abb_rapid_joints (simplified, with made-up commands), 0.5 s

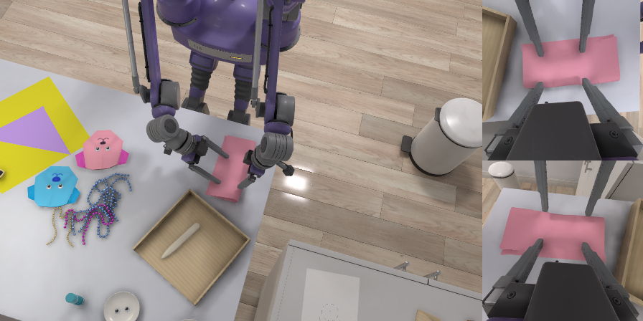R joints -16 40 139 43 73 -85, 450 135 765, 0 71 -70, 100 0 0, 80. L joints 12 28 128 19 86 -104, 453 214 789, 0 -30 -95, -100 0 0, 80. Torso joints 272. Camera 951 288 2009, -40 -7 -91, -27 96 4
T_ROB_R: MoveAbsJ [-15.6,40.0,138.9,43.3,73.1,-84.9], v10, fine, tool0;
T_ROB_R: g_MoveTo 79.6;
T_ROB_L: MoveAbsJ [12.2,28.3,128.2,18.8,85.8,-104.4], v10, fine, tool0;
T_ROB_L: g_MoveTo 80.0;
Set_torso [272.5];

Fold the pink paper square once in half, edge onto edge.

T_ROB_R: MoveAbsJ [-15.7,40.2,139.0,43.0,73.1,-84.8], v10, fine, tool0;
T_ROB_L: MoveAbsJ [4.7,28.8,126.2,1.4,81.4,-95.1], v150, fine, tool0;
